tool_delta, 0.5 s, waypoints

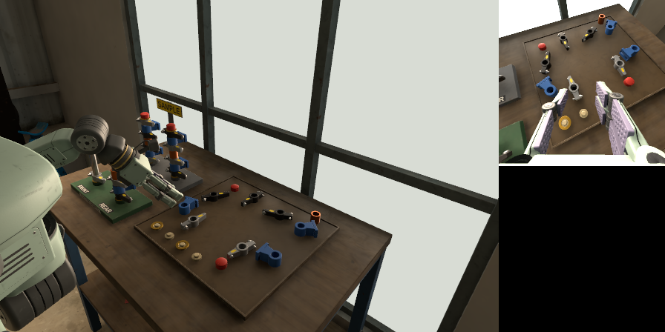R -200 470 726, 60 76 25, 38 0 -92, 48. Base. Camera 1443, 1 47 88, 100 -2 0

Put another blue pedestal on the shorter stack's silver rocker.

R618576630484500518500 B500500500
